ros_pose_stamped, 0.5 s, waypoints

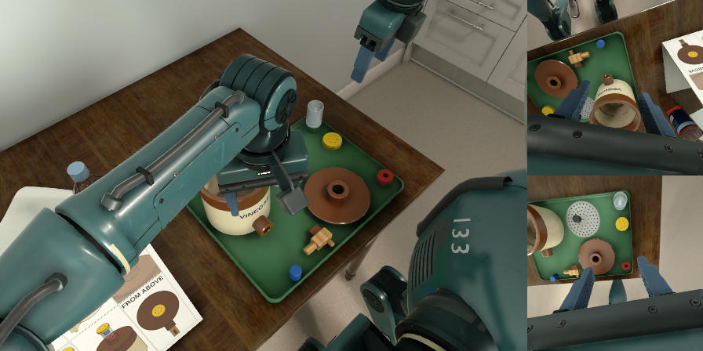R 401 -163 293, 13 1 -99, 13 -99 1, 62. L 337 137 248, 1 0 -100, 49 87 0, 70. Base. Camera 123 305 707, 44 -36 -82, -65 -76 -2
right_pose: {position: {x: 0.4015, y: -0.1625, z: 0.2926}, orientation: {x: -0.995, y: -0.067, z: -0.067, w: 0.001}}
right_gripper: {position: 0.0625}
left_pose: {position: {x: 0.3374, y: 0.1369, z: 0.2475}, orientation: {x: 0.256, y: 0.967, z: 0.001, w: 0.003}}
left_gripper: {position: 0.0702}
base: {forward: 0.0000, left: 0.0000, turn_left: 0.000}

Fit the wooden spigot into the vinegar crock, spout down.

right_pose: {position: {x: 0.3874, y: -0.1498, z: 0.2608}, orientation: {x: -0.992, y: -0.092, z: -0.087, w: 0.003}}
right_gripper: {position: 0.0505}
left_pose: {position: {x: 0.3100, y: 0.0769, z: 0.1461}, orientation: {x: 0.565, y: 0.825, z: 0.000, w: 0.006}}
left_gripper: {position: 0.0280}
base: {forward: -0.0004, left: -0.0002, turn_left: 0.000}
